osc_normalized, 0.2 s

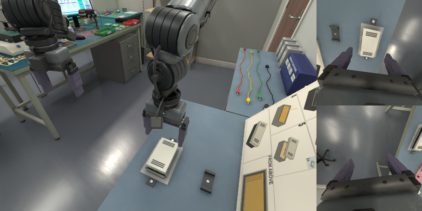R 503 48 230, 0 0 -100, 0 100 0, 94. L 536 365 130, 0 0 -100, -26 -96 0, 94. Base. Camera 849 402 493, -77 -14 -62, -18 98 1

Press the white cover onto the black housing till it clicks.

done
